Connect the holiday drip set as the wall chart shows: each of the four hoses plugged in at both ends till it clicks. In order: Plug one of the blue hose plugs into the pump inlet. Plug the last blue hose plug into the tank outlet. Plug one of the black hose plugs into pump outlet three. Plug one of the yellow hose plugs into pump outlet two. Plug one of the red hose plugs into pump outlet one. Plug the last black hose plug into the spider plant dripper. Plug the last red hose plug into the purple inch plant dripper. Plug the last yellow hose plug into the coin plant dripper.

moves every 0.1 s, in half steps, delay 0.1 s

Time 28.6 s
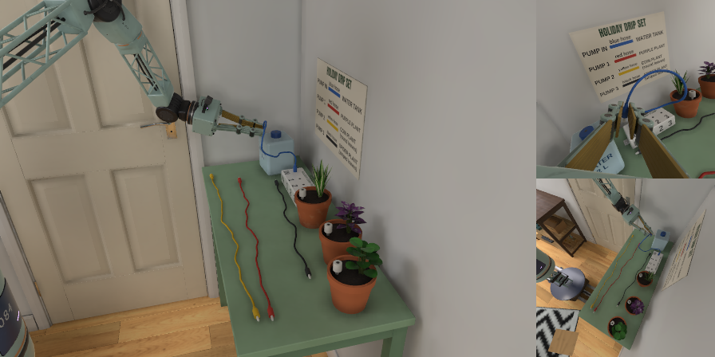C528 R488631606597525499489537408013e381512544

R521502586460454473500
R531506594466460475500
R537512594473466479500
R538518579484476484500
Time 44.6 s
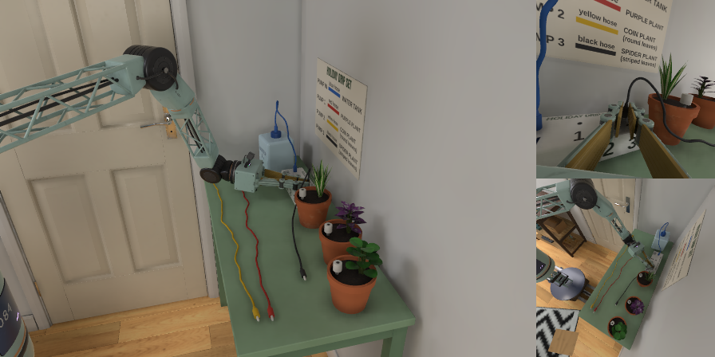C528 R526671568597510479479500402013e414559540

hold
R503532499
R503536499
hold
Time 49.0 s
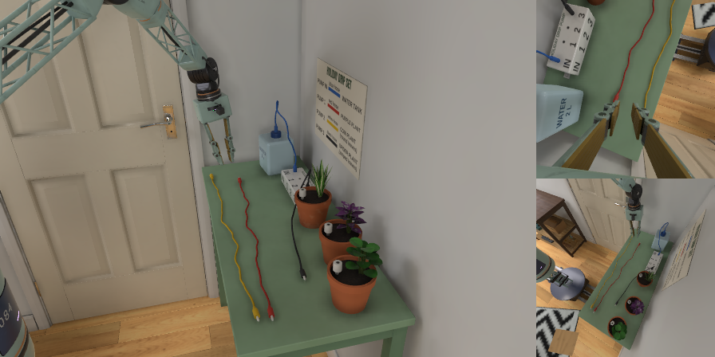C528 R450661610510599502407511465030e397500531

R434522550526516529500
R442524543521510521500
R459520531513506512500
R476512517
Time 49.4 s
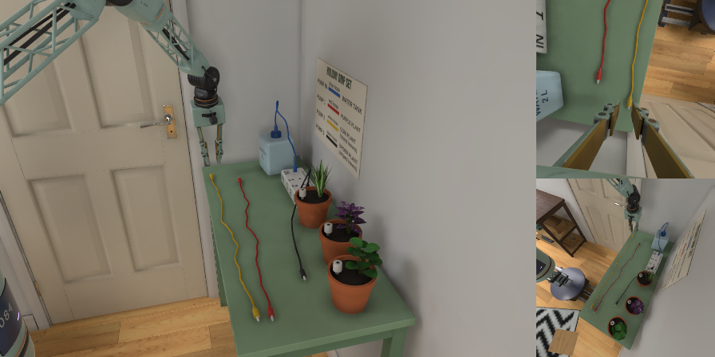C528 R438666619498599514403502474030e397502531

R489506507505500506500
hold
R502500501
hold
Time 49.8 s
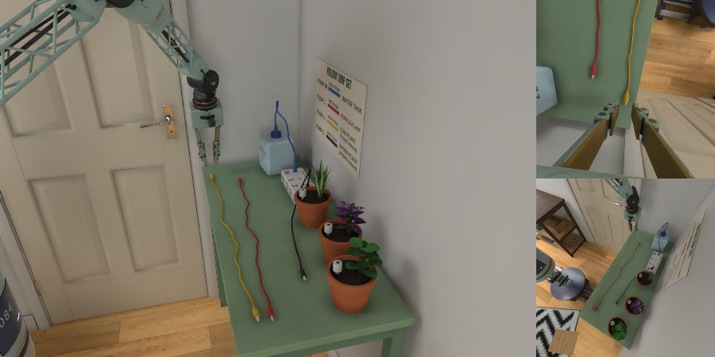C528 R436667620496599517403500475030e397503532

R500502500
R501516496
R502534492
R503554490500498500500
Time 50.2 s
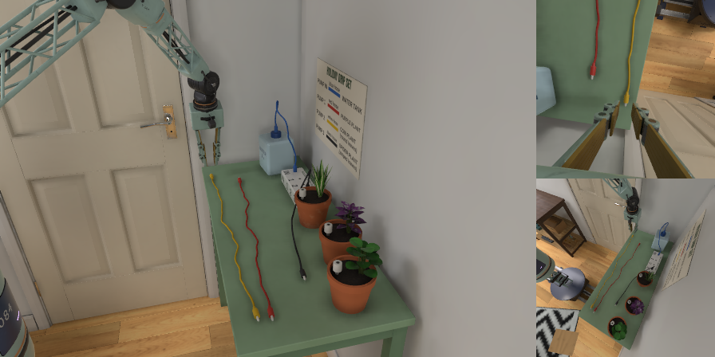C528 R437670619496598517403500475030e398505532

R501562490
R500554494
R499538496
R500522500
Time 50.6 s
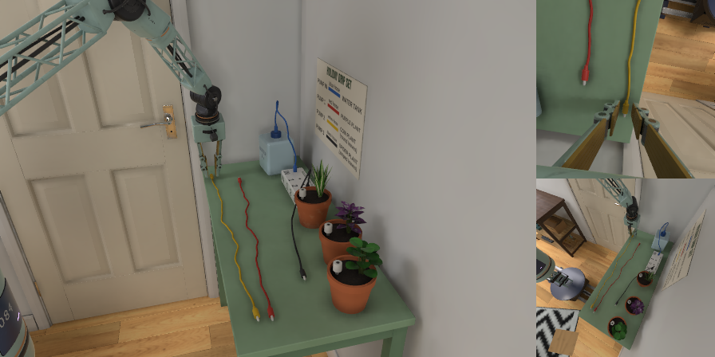C528 R437681618495599516404500474030e400511534

R500514500
R500508500
R500506500
hold
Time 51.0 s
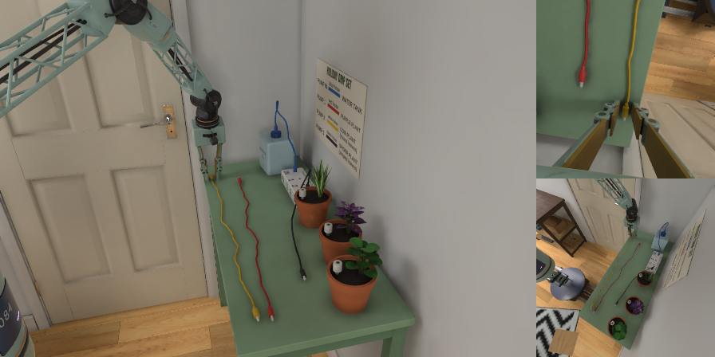C528 R437684618495599517403500474030e401513535

R500504500500500500490
R500504500500500500490
R500504500500500500490
hold
R498502499502500501481
hold
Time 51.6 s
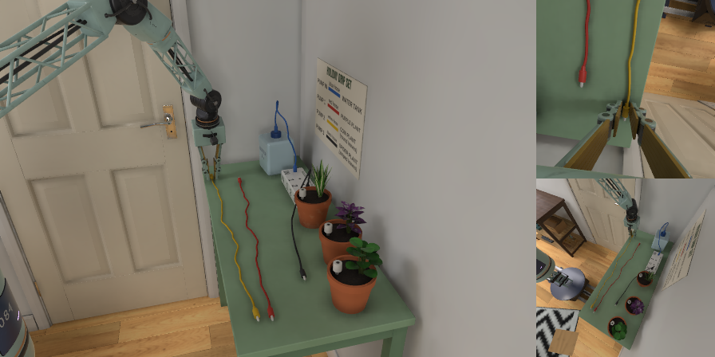C528 R437684618496598517403500474020e401513535

hold
hold
hold
hold
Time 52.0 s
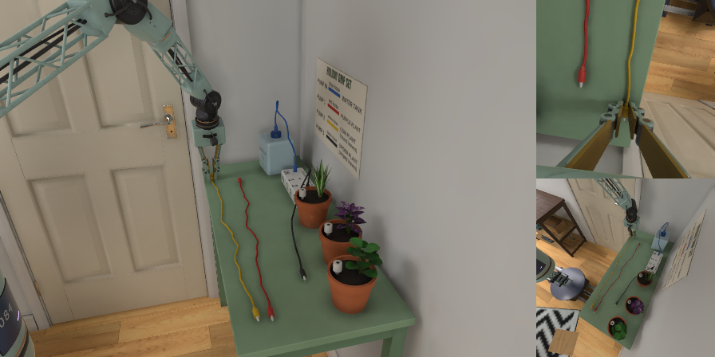C528 R437684618495598517403500474014e401513535

hold
hold
R502494501
R504482499498500499500
R514458494495498496500
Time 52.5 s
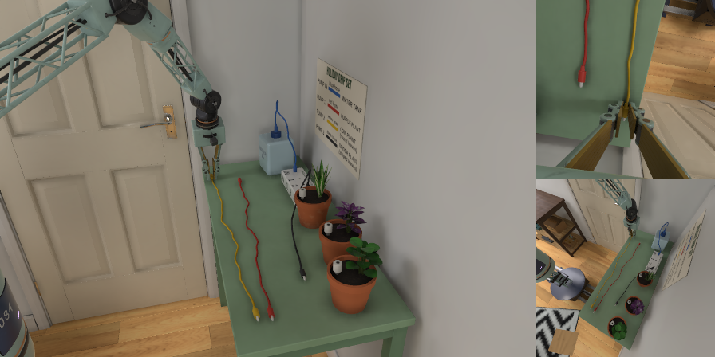C528 R437684618495598517403500474013e401513535

R527438488492494493500
R544428480486490485500
R556430476478484478500
R562440471472480470500
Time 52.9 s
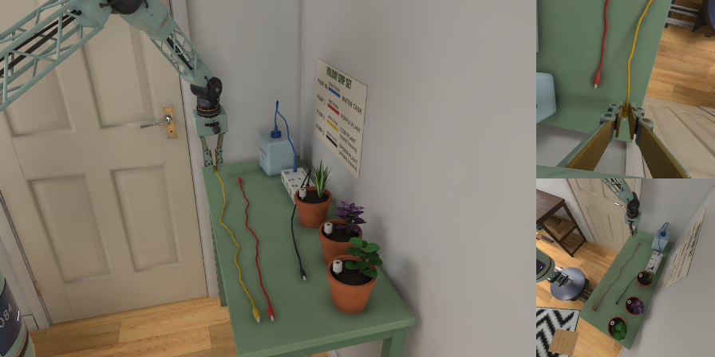C528 R443672615500599512405504469013e400505532

R569452469467478464500
R573462469465476459500
R576466465461476458500
R576472465463476457500
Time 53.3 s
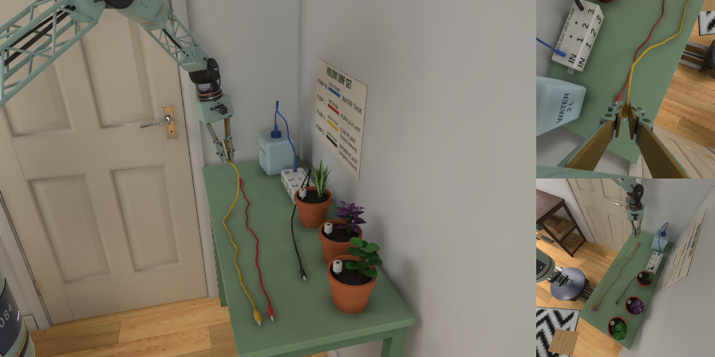C528 R459659607524597491416516449013e394505534

R578478466463474457500
R580482465463474457500
R582484465464474455500
R580490465462472454500
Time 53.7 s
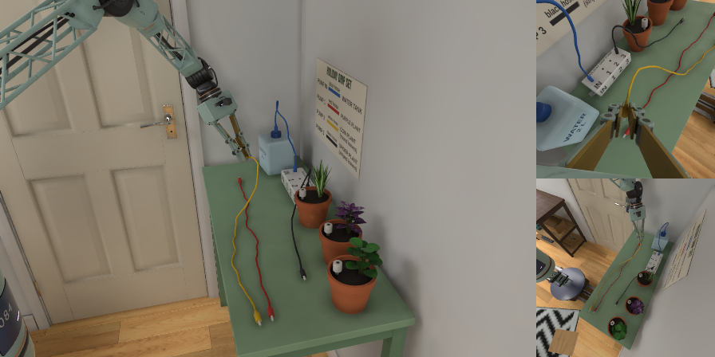C528 R474655600549584476430521432013e392509538

R580494465464472455500
R582502465463474457500
R584506466463474457500
R584514468465472457500
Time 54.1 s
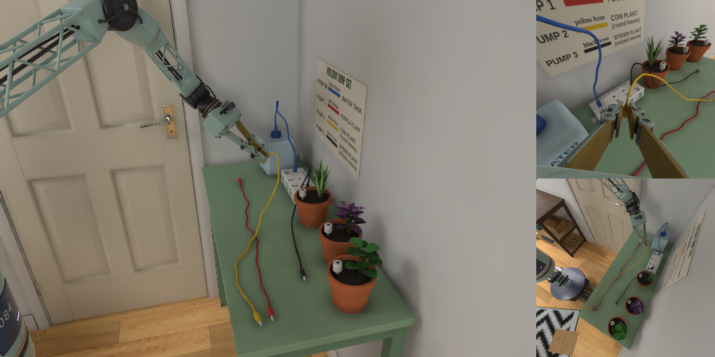C528 R494653591578555470454516413013e393524543

R584518468467472458500
R586528468472476464500
R583538470476480469500
R571542474483486480500
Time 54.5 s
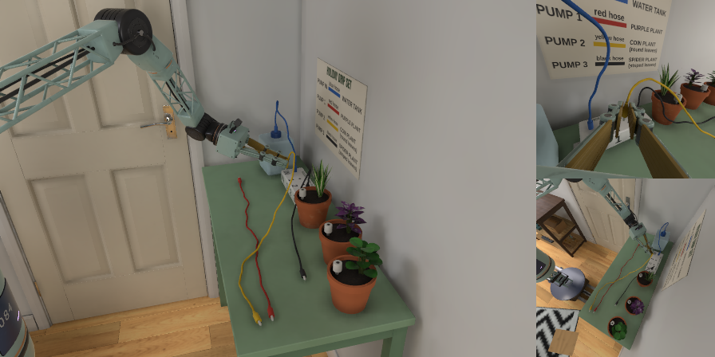C528 R511657585592530475472506404013e400537544

R554540482491490489500
R533530489495494494500
R516520495
hold
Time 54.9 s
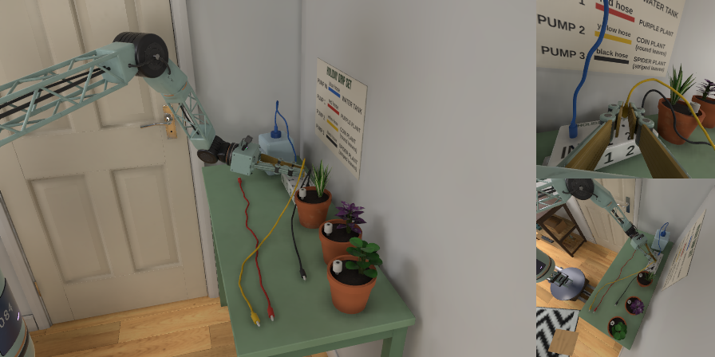C528 R523664581596518479478500402013e408550543

hold
hold
hold
hold
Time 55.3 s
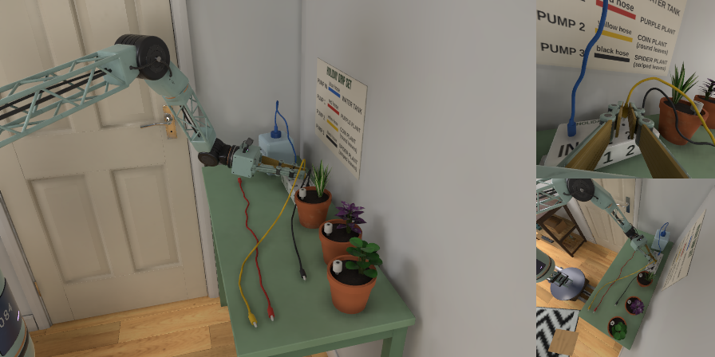C528 R523665580596518480479500402013e409551542

hold
hold
hold
hold
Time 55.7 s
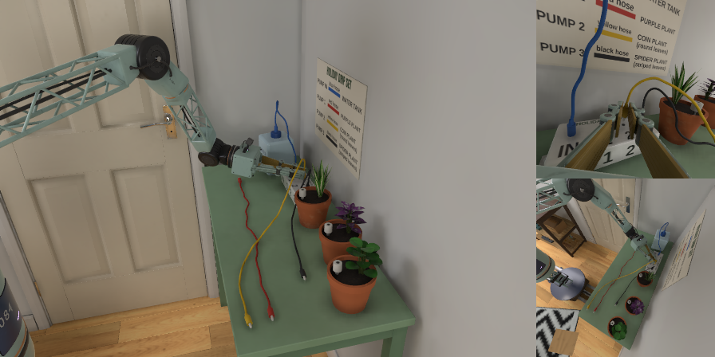C528 R523665580596518479479500402013e409551542

hold
hold
hold
hold
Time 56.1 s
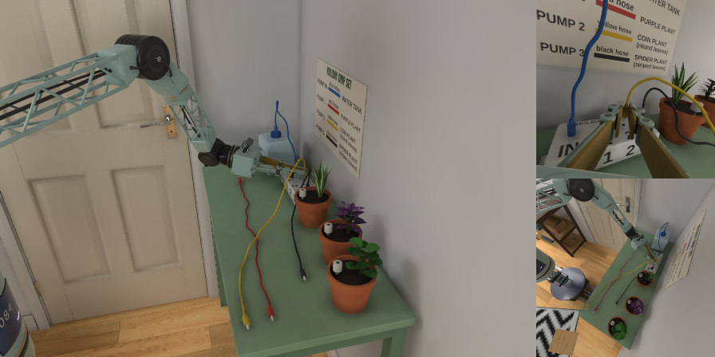C528 R523665580596518479479500402013e409551542

hold
hold
hold
hold
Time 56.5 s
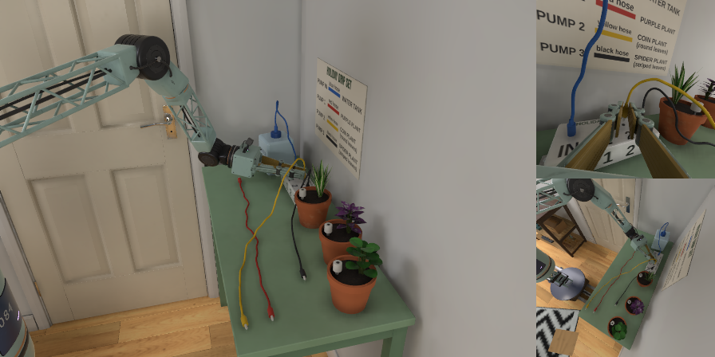C528 R523665580596518479479500402013e409551542

hold
hold
hold
hold
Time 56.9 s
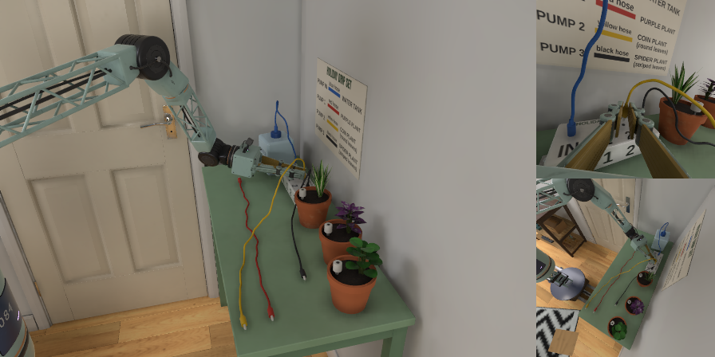C528 R523665580596518479479500402013e409551542

hold
hold
hold
R500508500
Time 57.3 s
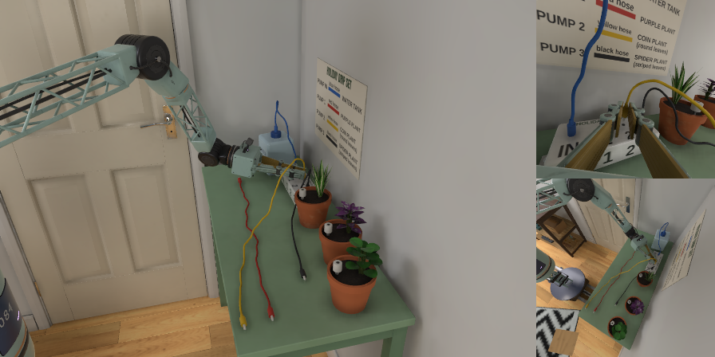C528 R523665580596518479479500402013e409551542

R501516498
R501518498
R500516500
R500514500
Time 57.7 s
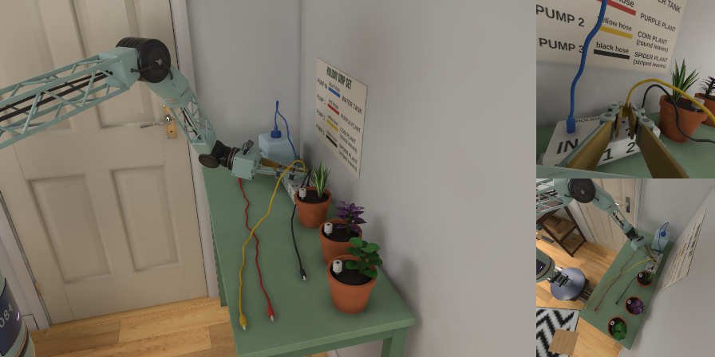C528 R524668580596518479479500402013e409554543

R500516500
R500518500500500500500
R500522500
R502526501501500503500
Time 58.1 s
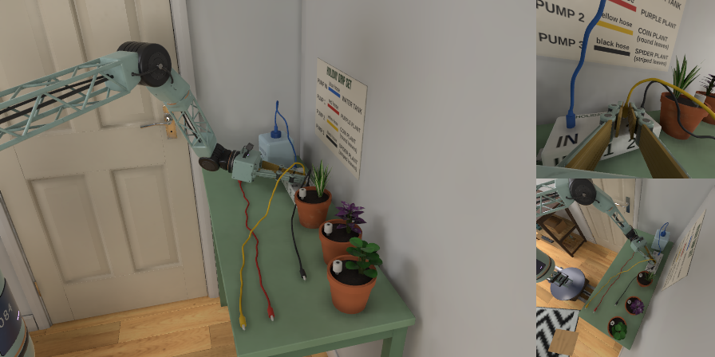C528 R523671580596517479479500402013e409558543

R503532499500500506500
R503530499
R503528499
hold
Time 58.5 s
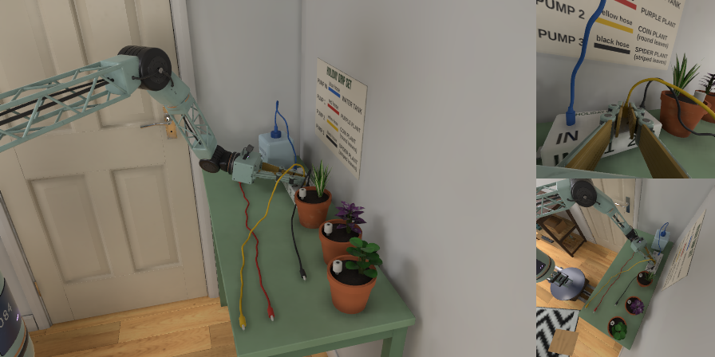C528 R523672580596517478478500402013e409559543

R503528499502498507500
hold
hold
R503518499501498504500
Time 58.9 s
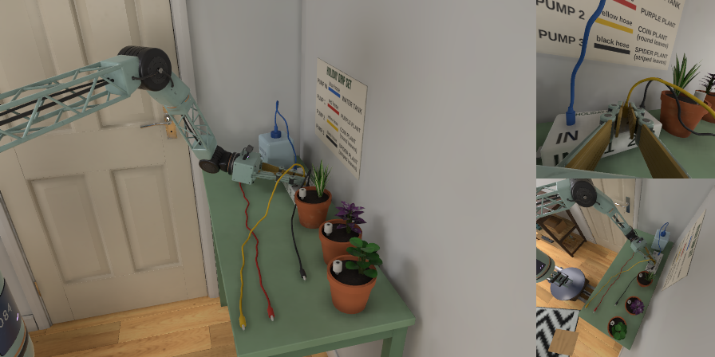C528 R523672580596517478478500402013e409559543

R503508499
R503502499
R502498501501500503500
hold
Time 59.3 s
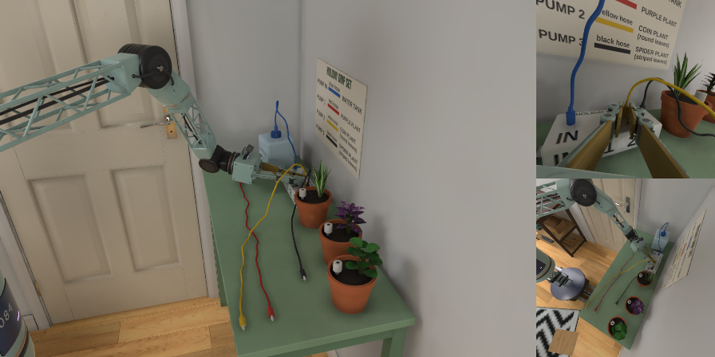C528 R523672580596518479479500402013e409558543

R500498500
hold
hold
hold
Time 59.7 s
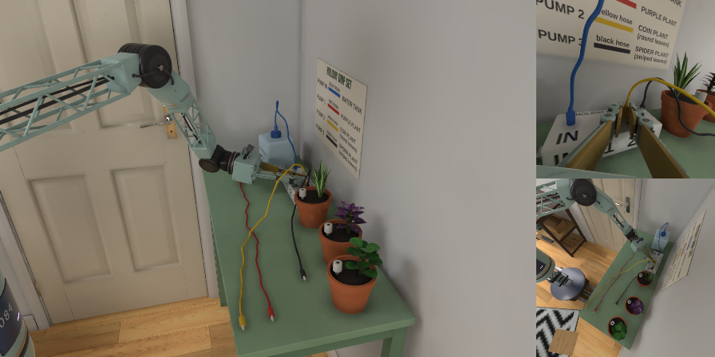C528 R523672580596518479479500402013e409557543

hold
R500498500498500499517
hold
hold
hold
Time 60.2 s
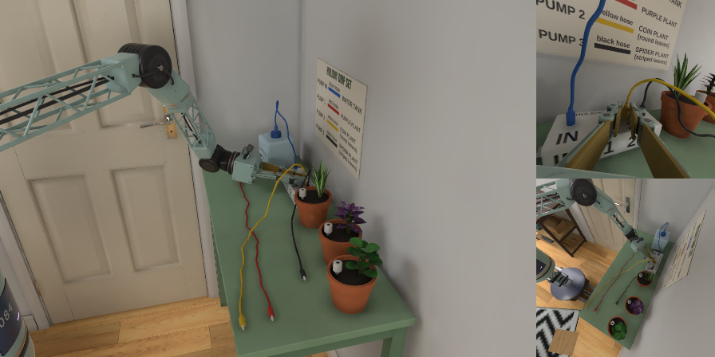C528 R524671580596518479479500402024e409557543

hold
hold
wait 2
R491498501
R477496505
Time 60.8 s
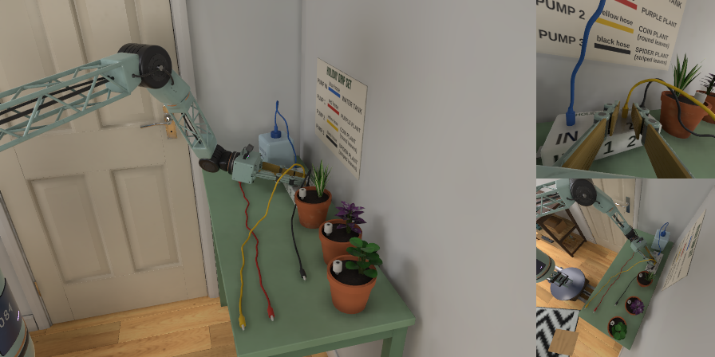C528 R523672580596518479479500402030e409557543

R450492511502502501500
R427488517505504504500
R414480519511510512500
R415474517519518521500
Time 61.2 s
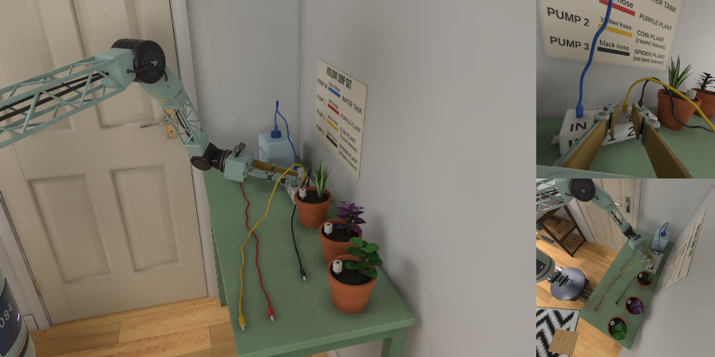C528 R513670583596519479479501402030e403553546

R427468517528526530500
R441468515536532539500
R453464515539534542500
R461464517539534544500
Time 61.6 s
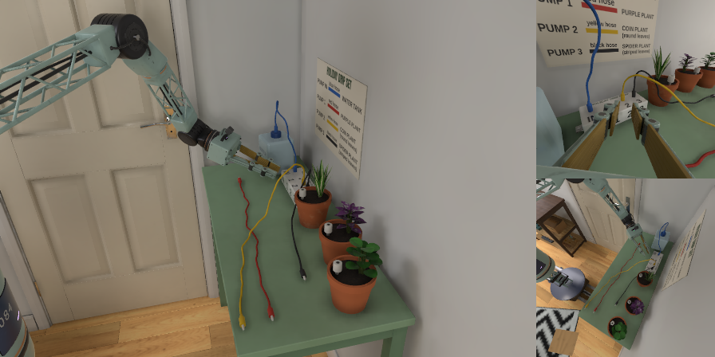C528 R497664586586541471462515409030e394535547

R463464518539532544500
R464466520541532542500
R462474526541532542500
R461484530539530542500
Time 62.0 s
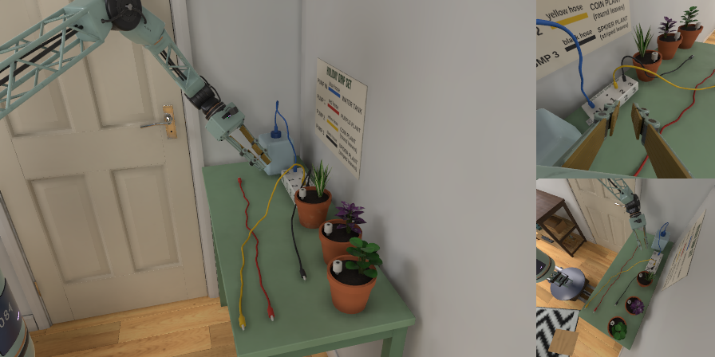C528 R489656590563571470437525427030e395515539

R462498532539530542500
R463508537541530542500
R468518536541530542500
R468522536540528540500
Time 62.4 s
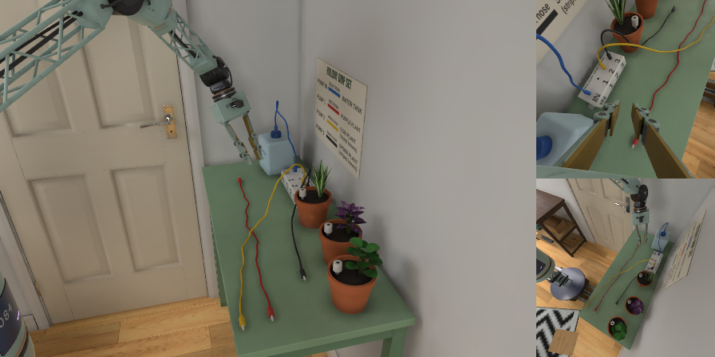C528 R480656597535592482416522451030e402507531

R465526537540528540500
R463528537538526537500
R464530535534522532500
R463528530526516525500
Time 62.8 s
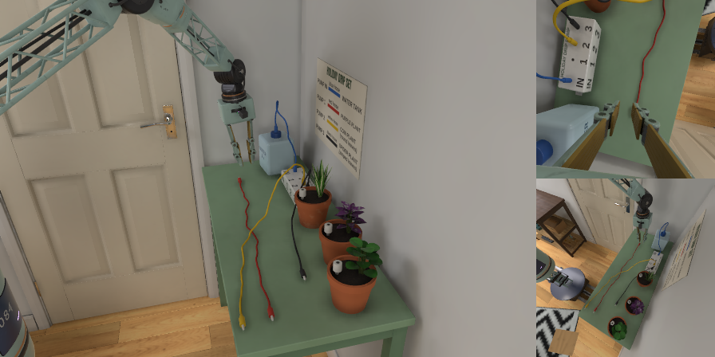C528 R472661605508600504404509474031e411506525

R470524522517510518500
R483516514
R494508506
hold
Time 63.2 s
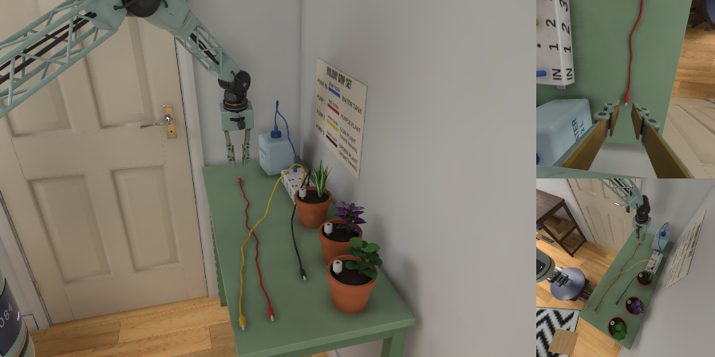C528 R466666610498599516401500483031e414508524

R500500500
hold
R501502498
R502518494502500501500
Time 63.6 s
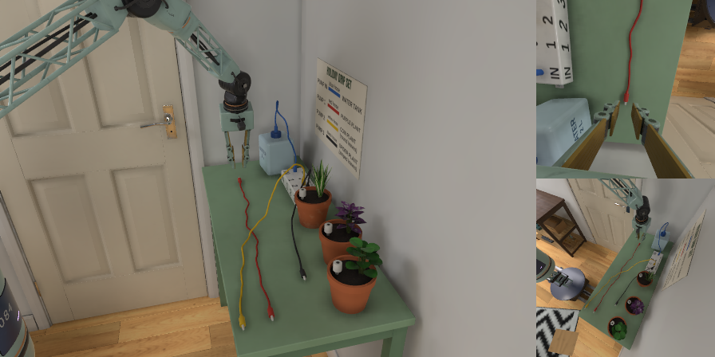C528 R466667610497599516401500483030e414508523

R501534490
R502552488
R501560490
R502554494
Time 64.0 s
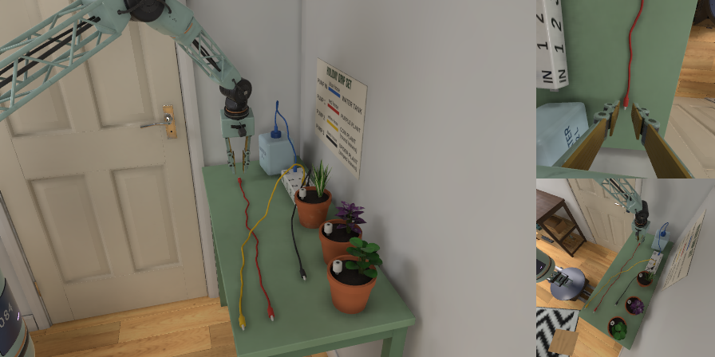C528 R466674608496598517401499483030e416511524

R499540496
R499522497
R500512500
R499508502
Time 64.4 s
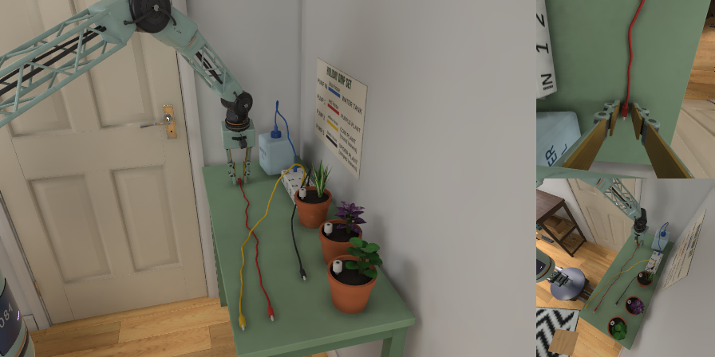C528 R466683607496598517401499483030e418517525

hold
R500504500
hold
R500504500502500501470
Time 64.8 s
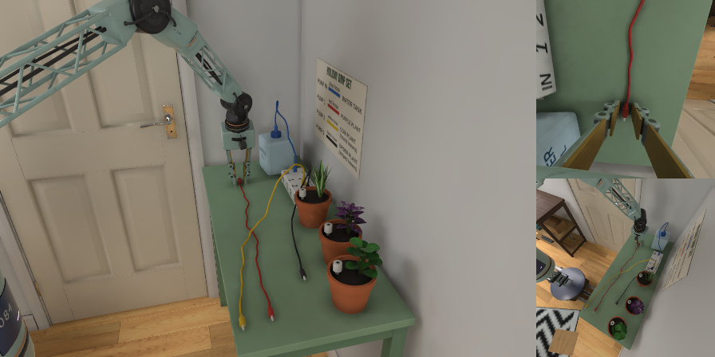C528 R466684607497598517401500483030e418518526

hold
hold
hold
hold
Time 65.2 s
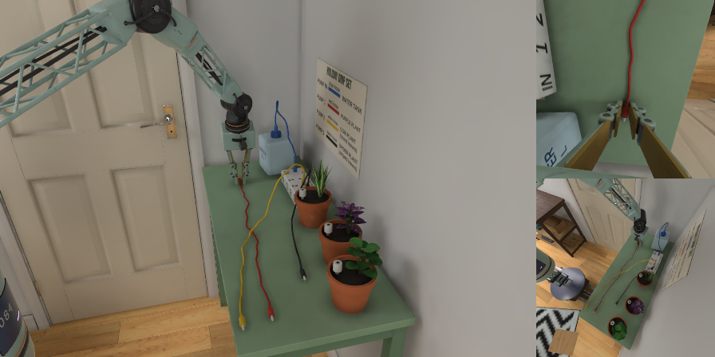C528 R467684607497598518401500483014e418518525

hold
hold
hold
R500494500
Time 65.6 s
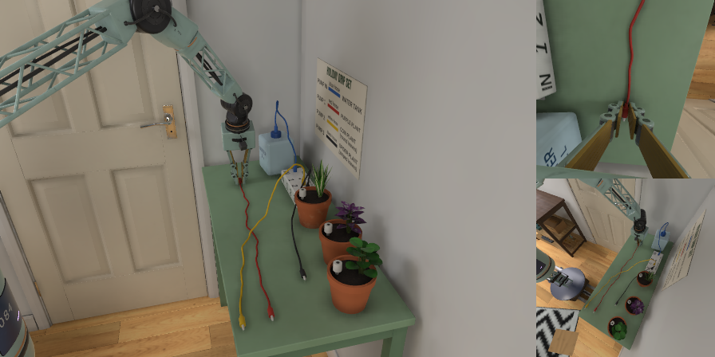C528 R466684607497598518401500483013e418518525

R502480501498498499500
R509456499494494494500
R514438494487490488500
R521432492479484479500
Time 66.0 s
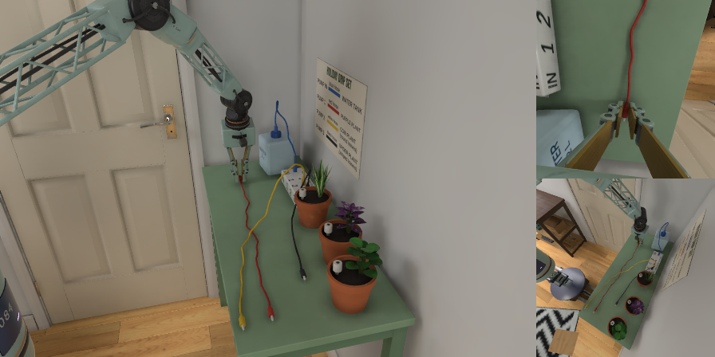C528 R467679607498599517402501481013e417515525

R530436491471478472500
R537442489465474464500
R540450487463472459500
R544458487461470456500
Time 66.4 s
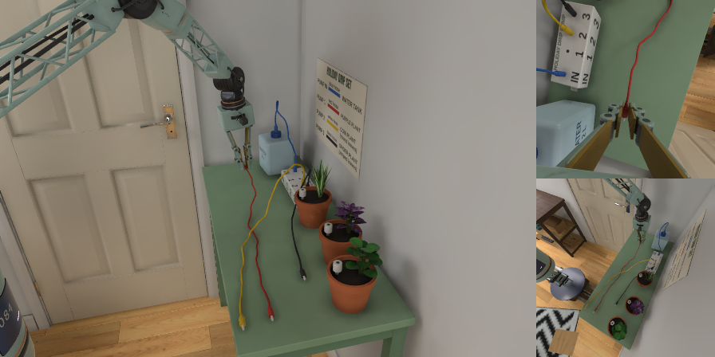C528 R473665605514599500408513464013e409509528

R549460484460468456500
R552466483460468456500
R556472482462470454500
R558478483462470454500
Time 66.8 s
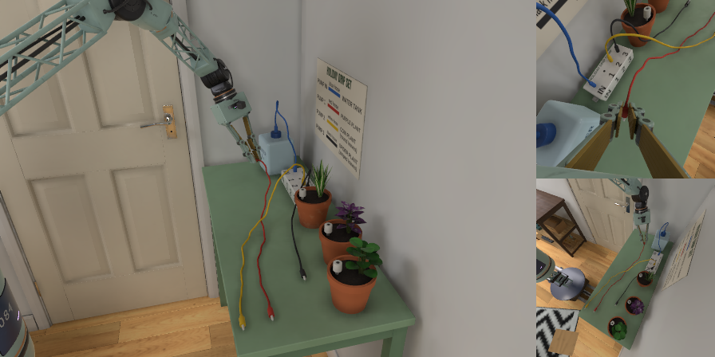C528 R485656600547586480427524436013e398513536

R560484483462468454500
R559492485462468454500
R560500483462468454500
R559508485464468455500
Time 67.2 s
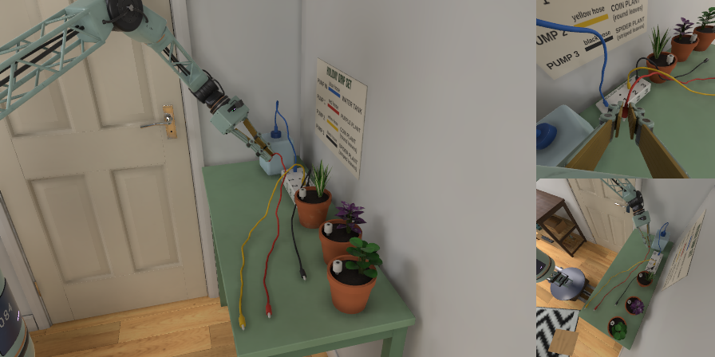C528 R498653596574562474452522415013e395523542

R561514486463466457500
R563524486465468457500
R565534487468472462500
R557542491477478472500
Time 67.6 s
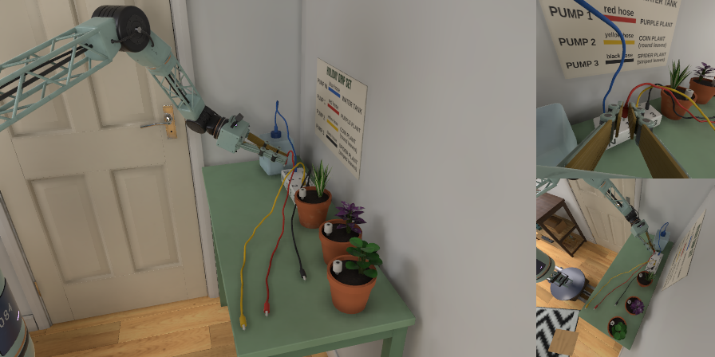C528 R511657593593532481477507403013e400540545

R549542490487484481500
R532532493493490489500
R516520497
R504508499
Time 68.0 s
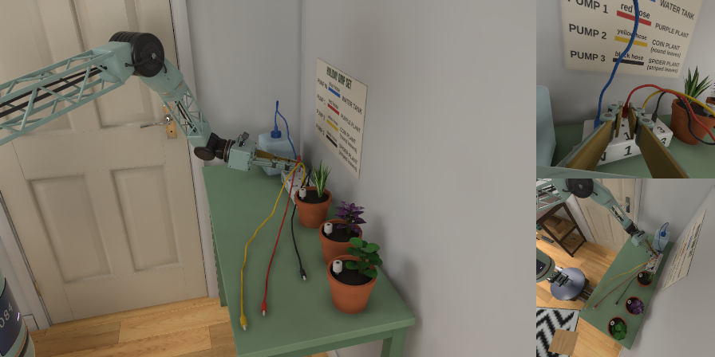C528 R520664592597520487487500401013e405550545

R503502499
hold
hold
hold
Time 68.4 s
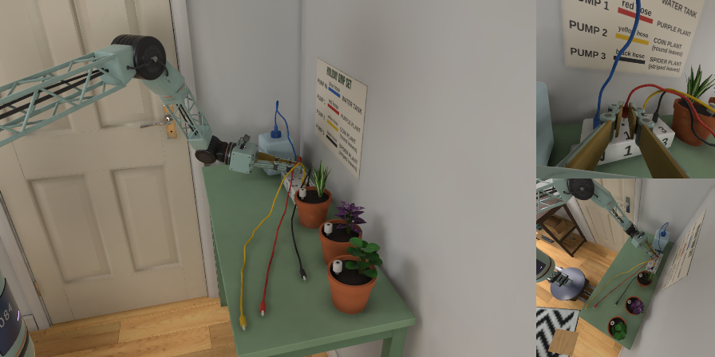C528 R521665591597519488487500401013e405551544

R500508500
R499516502501500498500
R499516502
R500514500
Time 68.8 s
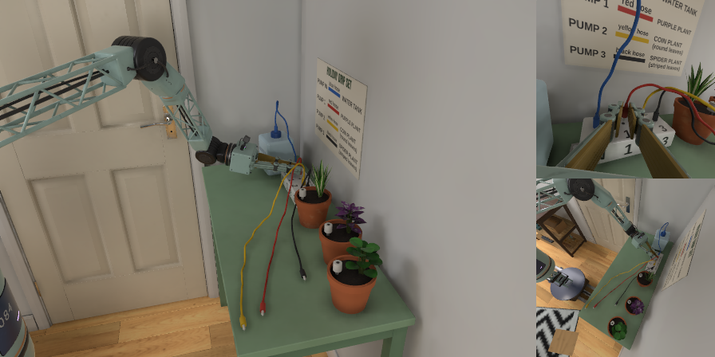C528 R521667592597519487487500401013e405554545

R500514500
R500514500
R500512500
hold
